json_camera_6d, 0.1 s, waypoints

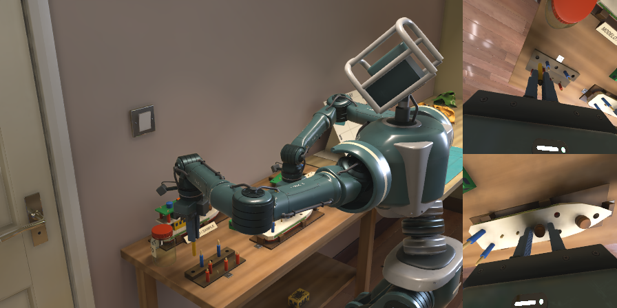R 198 196 1600, 1 93 36, 68 -27 68, 31. L -105 227 1322, 2 93 36, 47 -33 82, 9. Base. Camera 817, -2 -93 -36
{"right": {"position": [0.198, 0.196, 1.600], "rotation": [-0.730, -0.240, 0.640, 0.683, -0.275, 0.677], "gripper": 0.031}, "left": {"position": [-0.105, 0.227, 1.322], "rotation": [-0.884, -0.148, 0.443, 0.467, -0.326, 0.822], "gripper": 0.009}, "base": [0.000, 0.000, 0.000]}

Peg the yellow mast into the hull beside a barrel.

{"right": {"position": [0.199, 0.175, 1.594], "rotation": [-0.731, -0.239, 0.640, 0.683, -0.274, 0.677], "gripper": 0.031}, "left": {"position": [-0.075, 0.179, 1.334], "rotation": [-0.881, -0.154, 0.448, 0.473, -0.326, 0.818], "gripper": 0.000}, "base": [0.000, 0.000, 0.000]}
